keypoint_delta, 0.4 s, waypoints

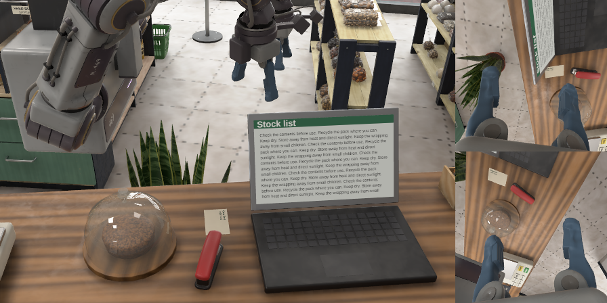R 48 410 831, 1 99 10, 64 7 -76, 72. L 136 520 1189, 12 99 -7, -31 -2 -95, 72. Base. Camera 922, 0 55 83, 100 0 0

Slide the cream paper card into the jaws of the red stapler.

R500500500 L429619437497483467566486427 B500500500
